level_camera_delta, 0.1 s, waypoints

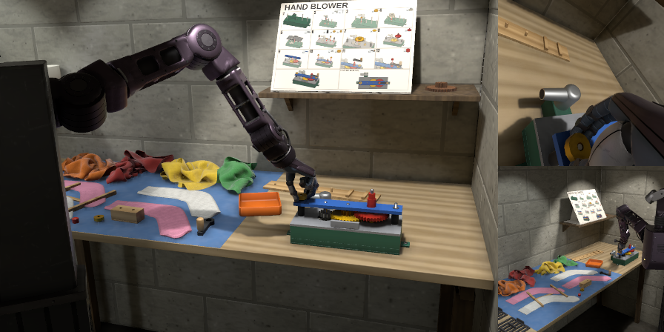R 117 468 1251, 0 100 0, 93 0 38, 19, tips 5 25 103, 20 55 105, 5 58 104, -8 35 47, -18 35 43. Base. Camera 579, -1 29 96, 100 4 0

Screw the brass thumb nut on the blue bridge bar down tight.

R500500499499500500485t514525491i497486495m499489496r500500500l500499500 B500500500
